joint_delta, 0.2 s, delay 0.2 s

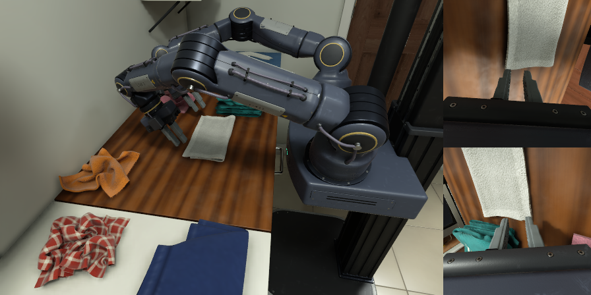R joints 14 73 47 56 -50 105 -54, 514 -147 859, -54 0 -84, 84 -6 -54, 26. L joints -2 70 21 54 -27 96 -61, 512 79 860, -53 0 -85, -85 0 53, 20. Torso joints 503. Base. Camera 229 719 1349, 18 -78 -61, -98 -21 -3

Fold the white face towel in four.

R496454502551505452588499 L510435501552481449497509 B500500500
